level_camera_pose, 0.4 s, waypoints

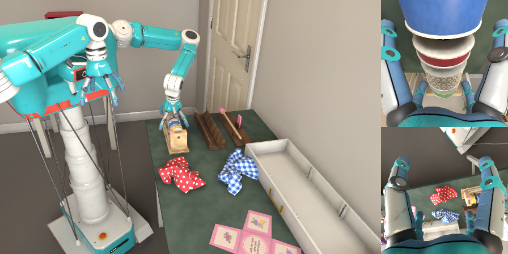R -276 405 812, 0 100 0, 71 0 70, 126, tips 0 -73 123, 72 0 123, 0 72 123, -72 0 123. L -75 670 1118, -7 96 28, -54 20 -82, 126, tips 0 88 115, 88 0 115, 0 -59 123, -58 0 123. Base. Camera 739, 1 54 84, 100 -2 0
R431601453500600500571500570126t500500500i500500500m500500500r500500500 L481668530493596528446520418126t500500500i500500500m500500500r500500500 B500500500

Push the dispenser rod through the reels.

L482660530493596527447519417096t500473509i473500509m500512500r512500500
